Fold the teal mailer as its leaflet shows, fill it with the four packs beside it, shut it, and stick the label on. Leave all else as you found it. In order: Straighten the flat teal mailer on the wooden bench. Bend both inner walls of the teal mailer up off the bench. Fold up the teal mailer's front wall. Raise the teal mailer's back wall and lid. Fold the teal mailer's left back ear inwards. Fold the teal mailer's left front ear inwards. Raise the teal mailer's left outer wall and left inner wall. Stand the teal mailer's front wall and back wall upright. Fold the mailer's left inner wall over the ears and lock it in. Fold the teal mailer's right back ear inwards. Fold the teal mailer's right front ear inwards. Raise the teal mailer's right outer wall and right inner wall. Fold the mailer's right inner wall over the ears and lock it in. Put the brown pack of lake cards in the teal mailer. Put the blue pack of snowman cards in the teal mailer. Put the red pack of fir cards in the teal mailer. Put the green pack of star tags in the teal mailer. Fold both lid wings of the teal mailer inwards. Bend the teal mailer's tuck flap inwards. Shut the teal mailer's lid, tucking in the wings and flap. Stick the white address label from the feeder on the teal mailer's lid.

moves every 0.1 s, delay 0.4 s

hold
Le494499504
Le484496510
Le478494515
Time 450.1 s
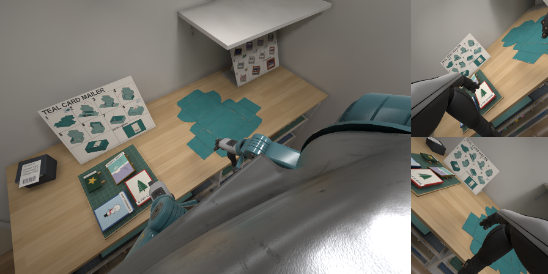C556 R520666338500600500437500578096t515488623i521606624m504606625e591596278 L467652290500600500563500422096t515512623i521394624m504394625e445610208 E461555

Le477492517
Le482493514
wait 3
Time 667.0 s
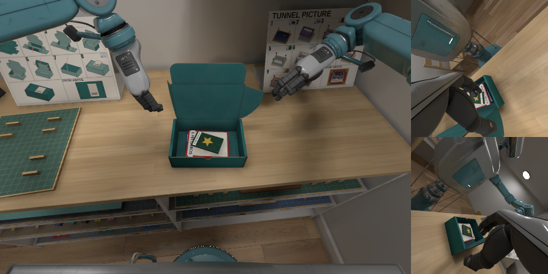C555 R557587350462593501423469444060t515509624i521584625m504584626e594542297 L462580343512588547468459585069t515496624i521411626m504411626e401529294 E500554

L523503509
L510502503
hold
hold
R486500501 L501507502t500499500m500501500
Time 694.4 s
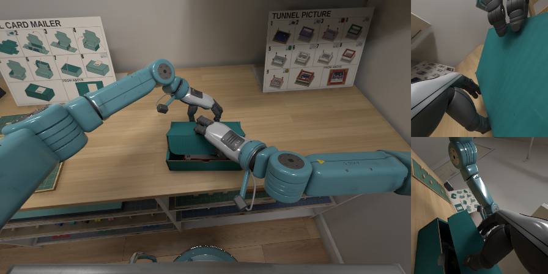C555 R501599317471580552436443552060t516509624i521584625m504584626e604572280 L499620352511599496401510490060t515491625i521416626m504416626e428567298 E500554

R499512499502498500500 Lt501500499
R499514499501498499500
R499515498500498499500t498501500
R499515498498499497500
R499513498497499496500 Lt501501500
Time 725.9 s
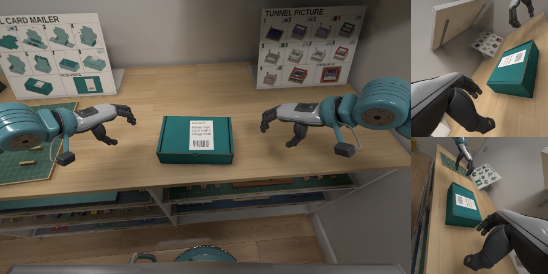C555 R549600322493600506425491565060t515509624i522584625m504584626e627552260 L439604329515597521444526421060t515491624i521416625m504416625e368552248 E500554

hold
hold
hold
hold
hold
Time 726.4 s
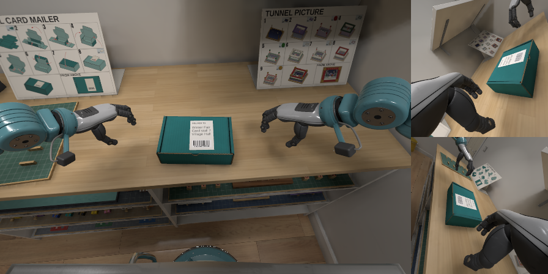C555 R549600322493600506425491565060t515509624i522584625m504584626e628552260 L439604328515597521444526421060t515491624i521416625m504416625e368552248 E500554

hold
hold
hold
hold
hold
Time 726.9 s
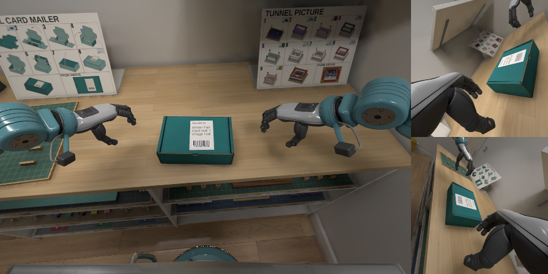C555 R549600322493600506425491565060t515509624i522584625m504584626e628552260 L439604329515597521444526421060t515491624i521416625m504416625e368552248 E500554

done
